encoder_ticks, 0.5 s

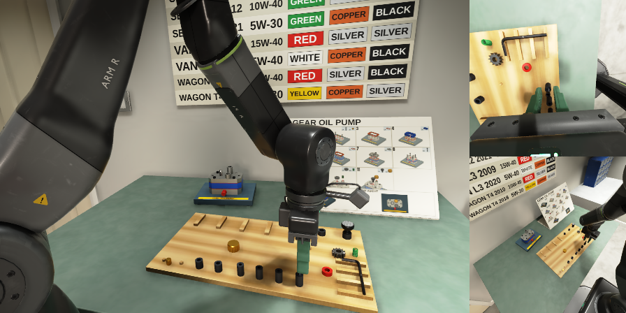R joints 38 41 101 1 38 55, 360 -312 67, 0 1 -100, -100 6 0, 23. Torso joints 529. Base. Camera -94 -308 410, 93 25 -28, 24 -97 -5
2477,2516,3195,2056,2482,2679,23,529,0,0,2048

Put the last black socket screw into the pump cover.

2473,2517,3194,2049,2486,2688,0,529,0,0,2048
